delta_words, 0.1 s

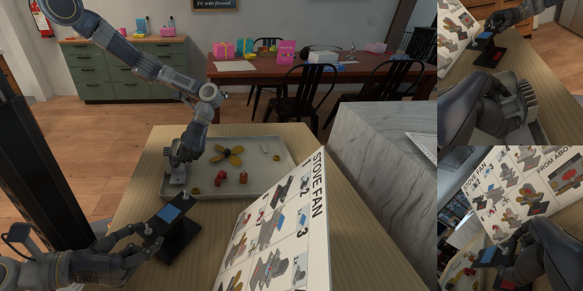R -152 413 284, 57 18 80, 82 0 -58, 29, tips 14 18 124, 14 78 125, 6 45 63, -10 43 56, -22 41 51. L -137 444 577, -50 86 -2, -5 0 100, 19, tips 15 -24 124, 15 -72 125, 6 -44 68, -10 -40 60, -21 -40 55. Base. Camera 497, 0 56 83, 100 1 0

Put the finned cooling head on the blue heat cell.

R right 0 close 15t502535489i505465490m500500500r500500500l501499500 L right 1 up 18 away 1 close 14t504462484i507541482m500500497r500499497l500500499
